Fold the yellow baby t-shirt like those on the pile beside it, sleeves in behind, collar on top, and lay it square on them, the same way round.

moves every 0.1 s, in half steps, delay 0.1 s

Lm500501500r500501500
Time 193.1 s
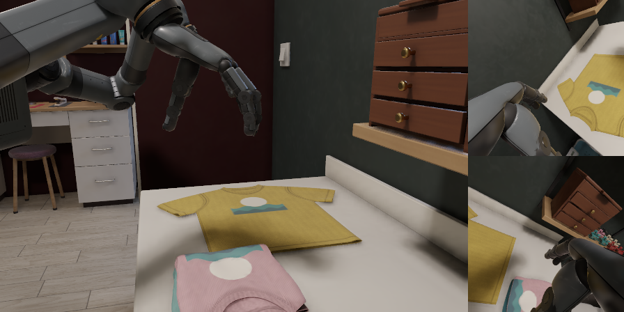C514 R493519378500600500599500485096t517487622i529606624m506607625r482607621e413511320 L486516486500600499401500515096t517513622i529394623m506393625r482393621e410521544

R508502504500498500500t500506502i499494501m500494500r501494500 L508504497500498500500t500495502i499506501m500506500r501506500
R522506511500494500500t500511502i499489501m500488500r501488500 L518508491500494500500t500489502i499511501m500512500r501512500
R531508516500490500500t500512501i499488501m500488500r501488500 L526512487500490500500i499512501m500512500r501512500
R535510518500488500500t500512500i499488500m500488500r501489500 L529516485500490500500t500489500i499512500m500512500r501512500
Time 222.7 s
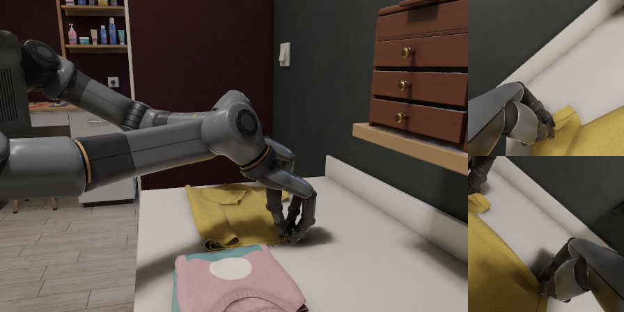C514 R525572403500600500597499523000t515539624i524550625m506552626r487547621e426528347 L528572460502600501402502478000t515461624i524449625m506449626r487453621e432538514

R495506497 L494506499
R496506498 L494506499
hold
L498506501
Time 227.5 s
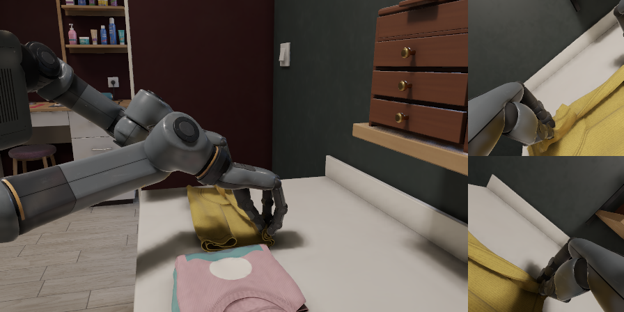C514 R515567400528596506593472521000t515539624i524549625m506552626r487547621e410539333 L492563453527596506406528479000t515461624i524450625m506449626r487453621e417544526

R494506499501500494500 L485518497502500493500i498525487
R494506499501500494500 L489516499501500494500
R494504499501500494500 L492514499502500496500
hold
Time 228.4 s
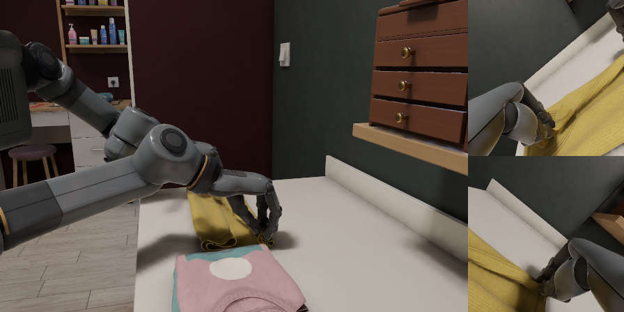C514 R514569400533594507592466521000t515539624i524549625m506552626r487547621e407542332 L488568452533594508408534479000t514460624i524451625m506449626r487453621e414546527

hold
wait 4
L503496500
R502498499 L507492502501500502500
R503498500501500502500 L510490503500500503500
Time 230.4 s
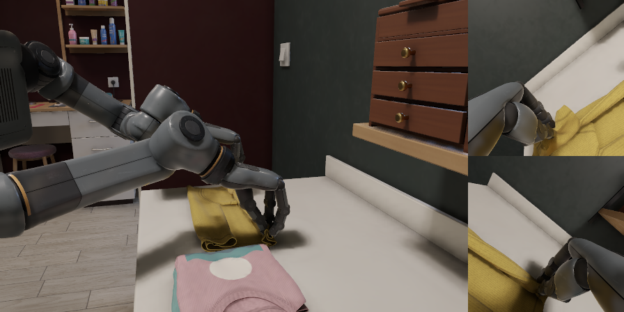C514 R516567401524597505594476522000t515539624i524549625m506552626r487547621e413537334 L499561455525597506406525479000t514460624i524451625m506449626r487453621e420541525

R499504498 L485520497
R497504500 L488516497500500497500
L490514497
R499502498 L492512499502500499500
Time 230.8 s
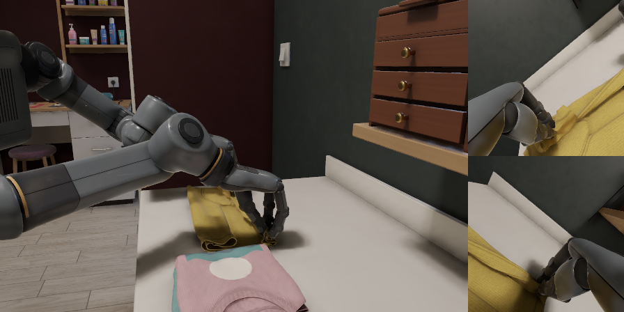C514 R516568400524597505594475522000t515539624i524549625m506552626r487547621e412537334 L496566454528596506407529479000t515460624i524451625m506449626r487453621e417544526

R499502498 L493510498
L496506498
hold
hold
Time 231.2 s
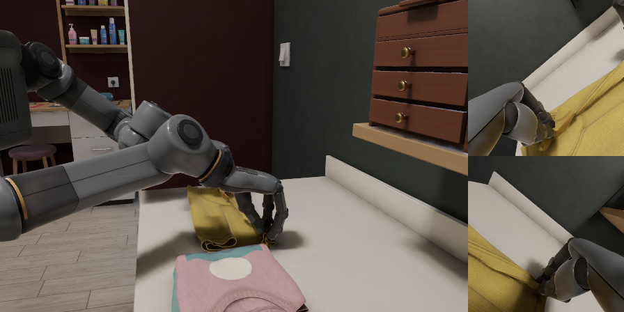C514 R516569400524597505594475522000t515539624i524549625m506552626r487547621e412537333 L495567453528596507407529479000t514460624i524451625m506449626r487453621e416544526

hold
R498500501499500506500t508540478i498479489m500486492r500502500 L498500501500500503500t508461479i498520490m500513493r500498501
R497500500499500508500t505520490i500495496m500499496r499508500 L498500501498500507500t505482491i500503497m500499497r499489501
R494500499497500510500t502494498i501514500m500511498r498518501 L497498500497500510500t502509499i501484501m500487500r498476502
R493500498497500512500t502484500i501515500m500517499r498522501 L496498498497500512500t502519500i502479501m500483500r498483500
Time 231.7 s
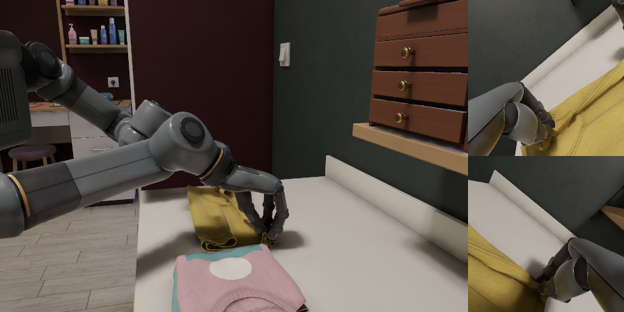C514 R515569400521598505595479522000t515539624i524550625m506553626r487550621e413536334 L494567454526596506406527479000t514460624i524450625m506448625r487449622e416544526

R494498499496500514500t503481501i502520500m500517500r499514500 L496498498496500514500t503522500i502479499m500483499r499492499
R493498498496500514500t501487501i501512500m500510500r499507499 L493498498496500514500t501514500i501488499m500488499r499494499
R492500499497500512500t500496500i500505500m500503500 L493498498497500512500t500504500i500496500m500495500
R493498498497500512500 L492500496497500512500
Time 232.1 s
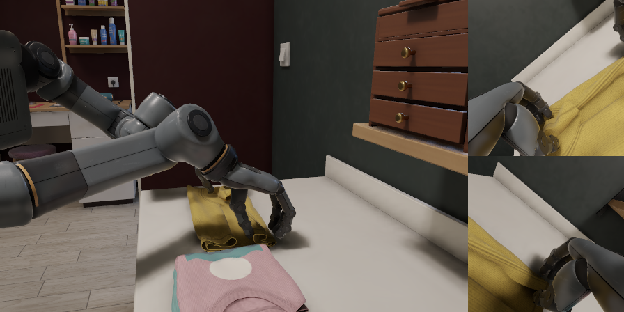C514 R513569400510599502597490522032t517523624i526571624m506571624r485570621e415533334 L493567453515599503404515478036t517480623i526427624m506428624r485430621e418544525

R493498498496500514500m500499500 L493500498497500512500
R492498499497500512500 L493498498497500510500t500499500i500501500
R490498500499500508500 L492498499499500508500
R489498499 L489498499499500508500
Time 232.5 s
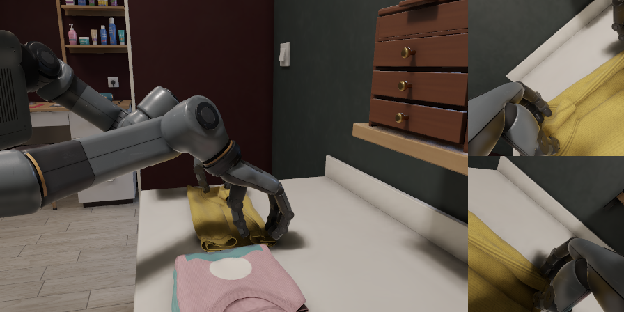C514 R511569399502600500597498522031t517523624i526570625m506570624r485571621e417531335 L491567453507600501403508478035t517479624i526427625m506428625r485427621e418545524

R486498496 L490496497498500507500
R486498496 L490496497499498506500
R488494497 L490494497499500506500e506496501
R488492497 L490490497498500504500e504494502
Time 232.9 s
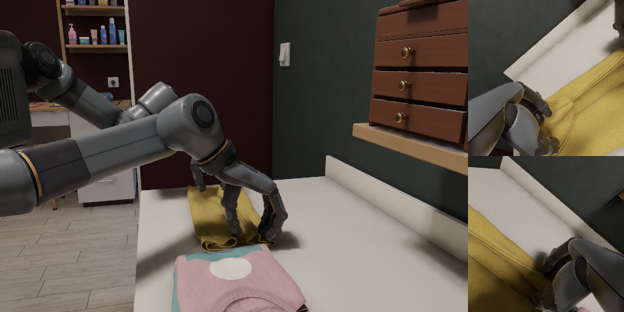C514 R508568399500600500597500522031t517523624i526570625m506570624r485571621e416531334 L489567452502600501403502478034t517479624i526428625m506428625r485427621e419545523

R488486497 L489486499
R488478497 L490480497
R490468497 L493472498
R494460499 L493466498
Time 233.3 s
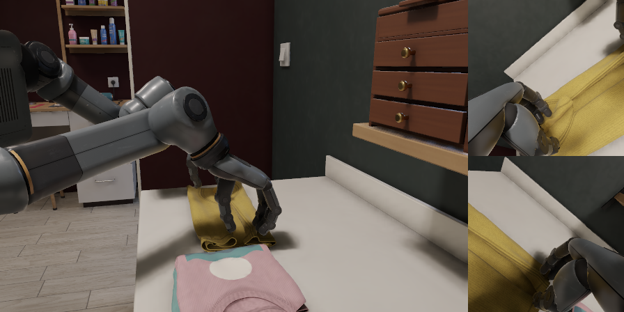C514 R505564398500600500598500522031t517523624i526570625m506570624r485571621e415530331 L486563452500600500403500478034t517479624i526428625m506428625r485427621e420544523

R497454500 L496460498
R497450500e509474493 L497456500
R497454500 L497458500
R499460498 L499464498
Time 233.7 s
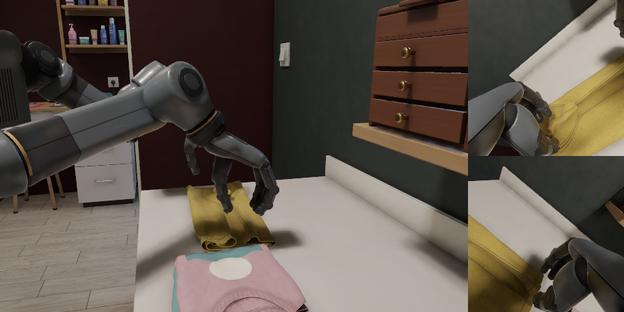C514 R505556398500600500597500522031t517523624i526570625m506570624r485571621e416527330 L485555451500600500403500478034t517479624i526428625m506428625r485427621e422543522

R500478500 L502478499
hold
hold
R500500500
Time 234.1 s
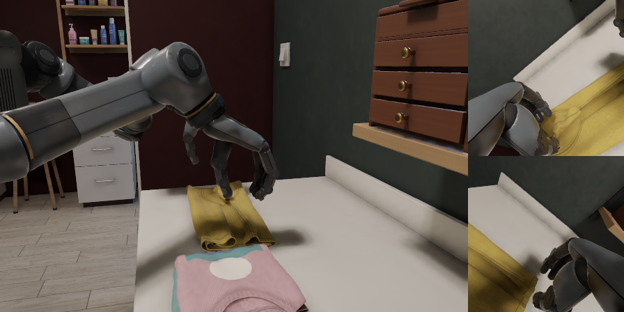C514 R505550398500600500597500522031t517523624i526570625m506570624r485571621e417524330 L485550451500600500402500478034t517479624i526428625m506428625r485427621e424542521

Lt500503500i500498500m500498500r500498500
L504502499498500501500t500505500i500495500m500495500r500495500
L510506497498500504500
L512508496498500504500
L512508496497500502500
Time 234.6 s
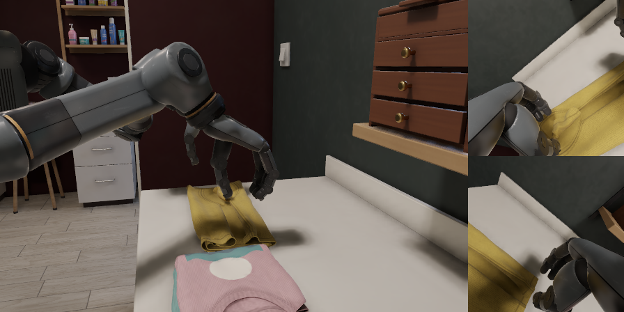C514 R505550398500600500597500522031t517523624i526570625m506570624r485571621e417524330 L487551451498600499403498478043t517483624i526423625m506423625r485423621e425542520

L512508496495500504500
L512510496497500505500
L513510494498500504500
L513512494497500502500
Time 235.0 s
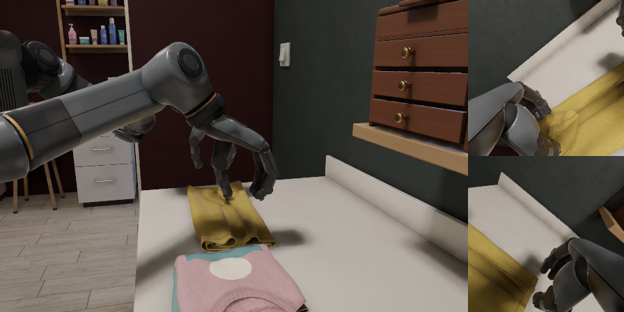C514 R505550398500600500597500522031t517523624i526570625m506570624r485571621e417524330 L489553450495600497403495478044t517483624i526423625m506423625r485423621e425542519

L515514496495500504500
L513514497497500505500
L512516496497500505500
L510518497495500504500
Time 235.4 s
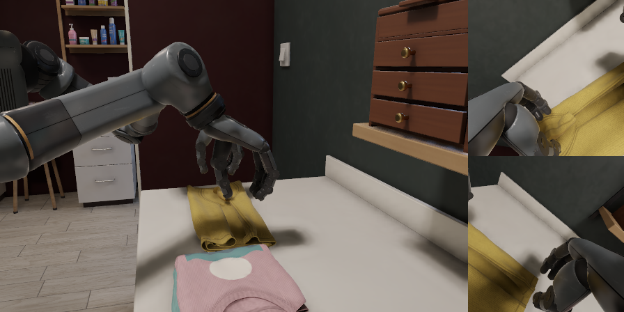C514 R505550398500600500597500522031t517523624i526570625m506570624r485571621e417524330 L492556449492600494403491478044t517483624i526423625m506423625r485423621e426543517

L511520501495500504500
L511522501497500505500e500498503
L511526501497500505500
L510530500497500505500
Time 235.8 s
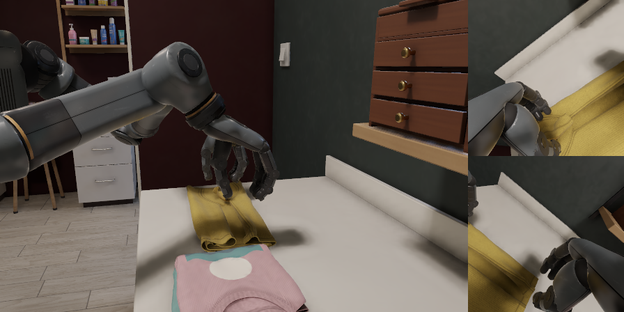C514 R505550398500600500597500522031t517523624i526570625m506570624r485571621e417524330 L495561448487599491403486479044t517483624i526423625m506423625r485423621e426543517

L506530501498500504500
L502528499
L489522499498500501500
L476514496
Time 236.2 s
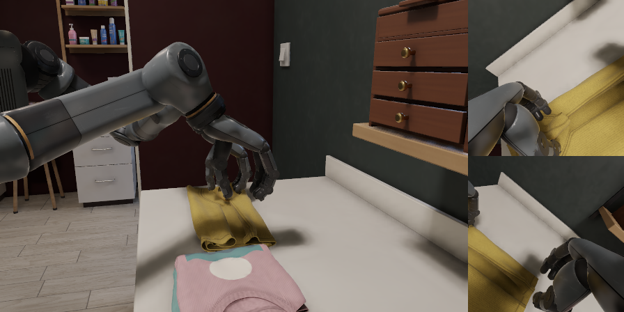C514 R505550398500600500597500522031t517523624i526570625m506570624r485571621e417524330 L496567448485598490404483479044t517483624i526423625m506423625r485423621e425545517

L469506494
L467502493
L465500495
L465500495
